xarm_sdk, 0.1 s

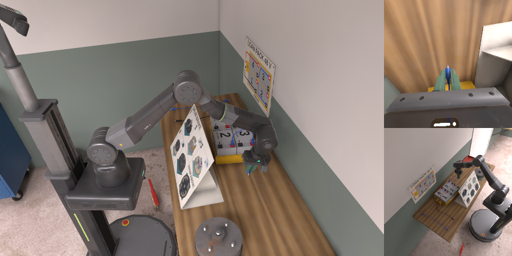R 668 54 88, -22 18 -96, -96 -20 19, 12. Base. Camera 525 -834 1013, -9 79 -61, 100 7 -6
arm.set_servo_cartesian([667.6, 54.5, 88.2, 168.9, 12.5, -80.9])
arm.set_gripper_position(90)
base.move(0.0, 0.0, 0.0)

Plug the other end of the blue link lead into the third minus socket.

arm.set_servo_cartesian([662.8, 87.7, 102.1, 169.5, 21.9, -77.8])
arm.set_gripper_position(2)
base.move(0.0, 0.2, 0.0)
